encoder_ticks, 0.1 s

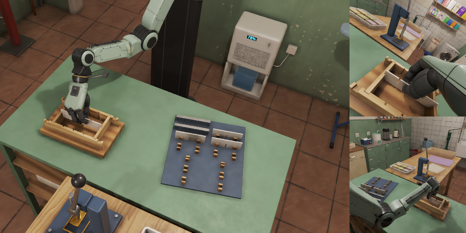R joints 43 27 82 22 -75 -22, 623 -377 93, 8 11 -99, 95 -32 4, 0, tips 20 46 148, 30 65 150, 8 64 150, -13 52 68. Torso joints 730. Base. Camera 1602 -65 1333, -64 4 -77, -2 100 7
2542,2357,2976,2295,1192,1799,0,20,46,148,30,65,150,8,64,150,-13,52,68,730,0,0,2048

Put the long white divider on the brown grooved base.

2542,2352,2957,2297,1216,1790,0,21,55,146,30,62,148,8,59,148,-13,51,68,730,0,0,2048
